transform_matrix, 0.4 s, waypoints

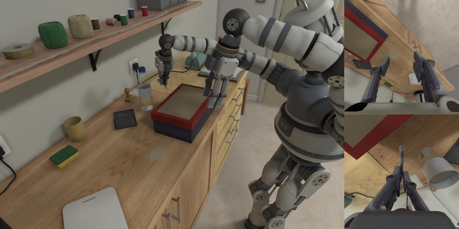R 550 -381 141, 11 -27 -96, 93 36 1, 5. L 432 76 290, 23 -7 -97, -11 99 -10, 55. Camera 620 670 652, -8 -82 -57, -99 14 -5
right matrix: -0.342 0.933 0.113 0.550 0.892 0.360 -0.272 -0.381 -0.294 0.008 -0.956 0.141; gripper: 0.005
left matrix: -0.968 -0.108 0.227 0.432 -0.127 0.989 -0.074 0.076 -0.216 -0.100 -0.971 0.290; gripper: 0.055

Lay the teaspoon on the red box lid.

right matrix: -0.190 0.980 0.064 0.518 0.938 0.201 -0.283 -0.260 -0.290 0.006 -0.957 0.183; gripper: 0.000
left matrix: -0.968 -0.106 0.227 0.432 -0.125 0.989 -0.074 0.076 -0.217 -0.100 -0.971 0.290
